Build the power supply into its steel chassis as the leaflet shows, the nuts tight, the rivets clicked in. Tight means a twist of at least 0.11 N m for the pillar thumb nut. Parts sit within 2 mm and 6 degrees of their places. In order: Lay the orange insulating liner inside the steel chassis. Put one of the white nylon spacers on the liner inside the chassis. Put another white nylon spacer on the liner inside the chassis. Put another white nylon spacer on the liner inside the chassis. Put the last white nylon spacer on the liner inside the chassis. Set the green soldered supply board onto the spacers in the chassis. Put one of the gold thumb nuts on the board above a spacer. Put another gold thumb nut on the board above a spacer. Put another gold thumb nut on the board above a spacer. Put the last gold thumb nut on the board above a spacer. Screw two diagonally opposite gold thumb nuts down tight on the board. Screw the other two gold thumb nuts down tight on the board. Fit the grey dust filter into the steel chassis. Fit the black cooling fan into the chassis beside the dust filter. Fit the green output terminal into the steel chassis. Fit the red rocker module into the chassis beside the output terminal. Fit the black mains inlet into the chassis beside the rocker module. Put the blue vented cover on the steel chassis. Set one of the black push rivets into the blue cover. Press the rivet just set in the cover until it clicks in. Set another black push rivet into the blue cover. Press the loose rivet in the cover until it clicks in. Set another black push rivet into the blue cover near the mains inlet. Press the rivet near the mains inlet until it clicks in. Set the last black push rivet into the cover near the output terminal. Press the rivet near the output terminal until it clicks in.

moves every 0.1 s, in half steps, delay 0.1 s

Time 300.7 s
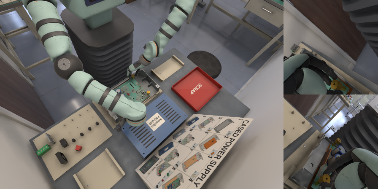C561 R491669320500600500456500590010t512527604i518550605m503549605e446602335 L506668376500600500587500550020t512477605i518444605m503444605e560566415

R496496503500614500500t503513496e400514477 L498498500500382500500i500501501m500501500
R499496504500616498500t504513496 L501498504500382500500
R499496504500614498500 L501498506500384500500
R499496504500614498500 L501498506500384500500t501500500e473564485
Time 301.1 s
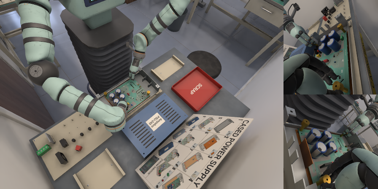C561 R491669319499600500540501592009t511527604i518549605m503548604e424606331 L506668375499600500517500599021t512477605i518444606m504444605e557568413

R499498504500616498500 L501500504500382498500e467578488
R499498504500614498500 L499502504502394498500
R499496506500610498500e441500512 L499502506502438498500
R502498508500608498500e460538533 L501498504500480498500
